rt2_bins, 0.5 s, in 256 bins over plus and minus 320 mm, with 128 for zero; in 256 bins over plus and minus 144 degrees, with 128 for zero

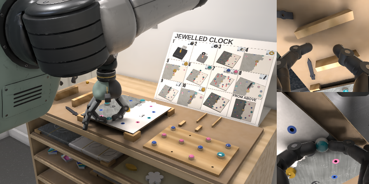R 400 2 37, 0 0 -100, -74 67 0, 16, tips 0 -19 128, 23 78 144, 0 15 130, -23 79 145. L 494 313 91, 0 0 -100, 91 -42 0, 33, tips 0 26 145, 23 -101 131, 0 -25 147, -23 -102 129. Base. Camera -210 -577 465, 75 56 -36, 59 -80 -1

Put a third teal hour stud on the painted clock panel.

0 128 128 128 128 128 128 217 128 124 130 128 128 128 128 134 131 128 128 128 128 128 128 128 128 128 188 128 128 128 128 128 128 128 128 128 128 128 128 128 128 128
